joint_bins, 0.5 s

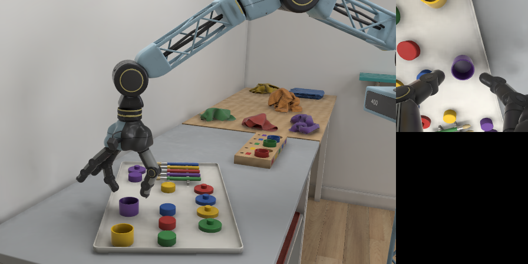R joints -9 65 -5 60 6 55 34, 929 103 79, 0 0 -100, 87 -50 0, 62, tips 0 -43 176, 30 124 157, 0 42 178, -30 123 159. Torso joints 553. Base. Camera 963 1181 510, -18 -95 -25, -98 18 4

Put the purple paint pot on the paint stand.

128 136 128 125 128 123 128 96 128 131 128 128 128 128 128 125 128 128 128 127 128 128 128 128
